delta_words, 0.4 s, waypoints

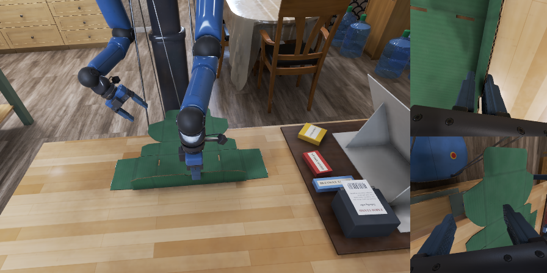R -308 613 837, 62 78 6, 77 -62 15, 78. L -57 639 521, 0 100 1, 6 1 -100, 16. Base. Camera 705, -3 67 74, 100 4 0

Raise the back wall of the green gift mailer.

R right 13 down 31 away 9 tipaway 3 cw 6 tipright 3 L left 3 up 41 away 20 ccw 26 open 42 B500500500
